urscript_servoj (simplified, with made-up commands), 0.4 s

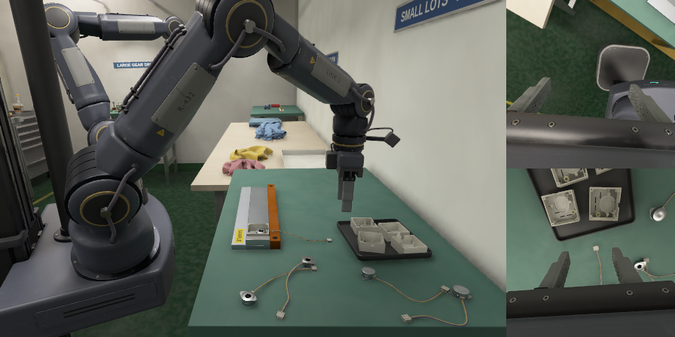R joints 0 38 2 80 -24 65 44, 542 -228 981, -1 0 -100, -52 -86 1, 59. L joints 6 -14 1 101 -20 91 -6, 289 339 1184, 0 0 -100, 0 -100 0, 110. Torso joints 538. Base. Camera 106 -736 1259, 37 88 -29, 92 -39 -2
right: servoj([-0.0074, 0.6643, 0.0364, 1.4008, -0.4149, 1.1338, 0.7676])
right: rq_move(119)
left: servoj([0.1054, -0.2480, 0.0149, 1.7604, -0.3439, 1.5947, -0.1051])
left: rq_move(0)
set_torso([0.538])
set_base([0.000, 0.000, 0.0000])

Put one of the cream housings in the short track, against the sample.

right: servoj([0.1113, 0.7789, 0.0306, 1.2449, -0.4121, 1.1249, 0.7384])
left: servoj([0.1056, -0.2489, 0.0143, 1.7623, -0.3442, 1.5939, -0.1056])
set_base([0.000, 0.000, 0.0006])
